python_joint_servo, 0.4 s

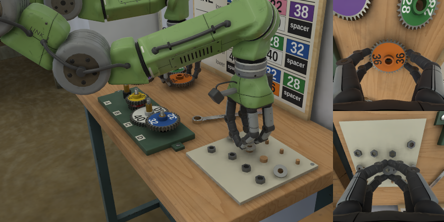R joints 22 12 24 70 131 133 19, 520 -372 51, 0 0 -100, 0 100 0, 0, tips 19 -7 146, 18 5 146, -18 4 146, -18 -8 146. L joints -15 31 14 48 142 114 -18, 603 55 28, 0 0 -100, 100 7 0, 79, tips 18 48 147, 18 -47 146, -18 -47 147, -18 48 146. Torso joints 802. Base. Camera 92 -864 466, 39 79 -47, 88 -47 -7
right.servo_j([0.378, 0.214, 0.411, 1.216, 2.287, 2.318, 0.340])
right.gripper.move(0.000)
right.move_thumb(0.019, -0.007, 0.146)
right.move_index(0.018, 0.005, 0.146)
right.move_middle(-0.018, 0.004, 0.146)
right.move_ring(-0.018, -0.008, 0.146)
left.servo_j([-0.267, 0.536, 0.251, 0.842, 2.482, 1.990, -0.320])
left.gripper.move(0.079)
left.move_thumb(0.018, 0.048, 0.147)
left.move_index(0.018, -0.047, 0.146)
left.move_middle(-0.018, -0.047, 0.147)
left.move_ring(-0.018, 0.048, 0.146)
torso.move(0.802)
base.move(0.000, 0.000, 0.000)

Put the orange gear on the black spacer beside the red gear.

right.servo_j([0.197, -0.137, 0.695, 1.450, 2.009, 2.681, 0.241])
right.move_thumb(0.019, -0.001, 0.143)
right.move_index(0.018, -0.005, 0.142)
right.move_middle(-0.018, -0.004, 0.142)
right.move_ring(-0.018, 0.003, 0.142)
left.servo_j([-0.319, 0.176, 0.594, 1.127, 2.207, 2.427, -0.533])
left.gripper.move(0.065)
left.move_thumb(0.019, 0.025, 0.144)
left.move_index(0.018, -0.008, 0.138)
left.move_middle(-0.018, -0.008, 0.138)
left.move_ring(-0.018, 0.006, 0.137)
